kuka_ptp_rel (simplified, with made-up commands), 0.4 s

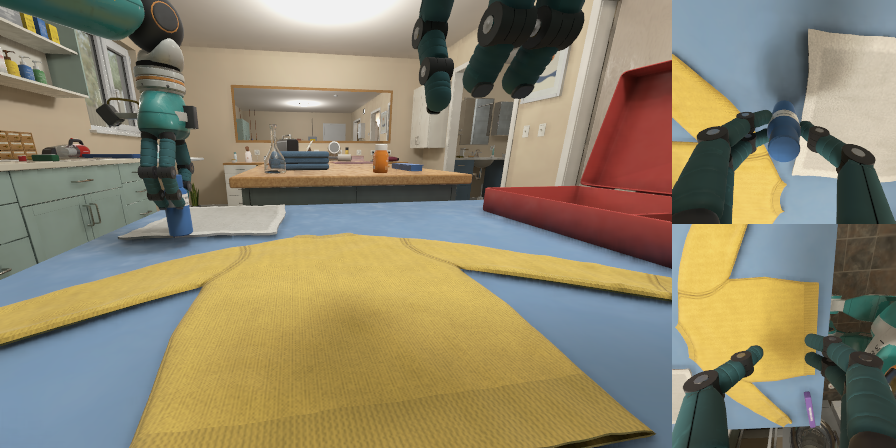R joints -30 147 87 119 -57 84 78, 356 -118 191, 0 0 -100, -100 0 0, 46, tips 0 -32 145, 12 31 147, -12 31 147. L joints 118 52 -83 67 -81 89 41, 633 176 80, -1 1 -100, 100 0 -1, 27, tips 0 24 146, 12 -21 147, -12 -20 146. Torso joints 375. Base. Head -8 15. Camera 187 -13 146, 96 -14 -26, -14 -99 0

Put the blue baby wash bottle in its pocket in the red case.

R: PTP_REL {A1 0.01, A2 0.05, A3 0.01, A4 -0.02, A5 0.01, A6 0.01, A7 0.03}
R: GRIP(46.6)
L: PTP_REL {A1 1.49, A2 5.46, A3 1.34, A4 3.66, A5 1.38, A6 2.71, A7 -1.11}
L: GRIP(11.9)
L: SET_thumb({thumb_x 0.0, thumb_y -2.6, thumb_z -1.7})
L: SET_index({index_x 0.0, index_y 2.1, index_z -0.8})
L: SET_middle({middle_x 0.0, middle_y 2.3, middle_z -1.0})
